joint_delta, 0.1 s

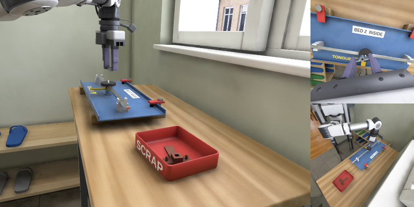R joints 24 108 -82 102 -71 94 37, 658 246 100, 1 0 -100, 69 -72 0, 37. Torso joints 542. Camera 789 -559 213, 4 96 -29, 100 -3 5

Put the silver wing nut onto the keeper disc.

R529489496532493491498490
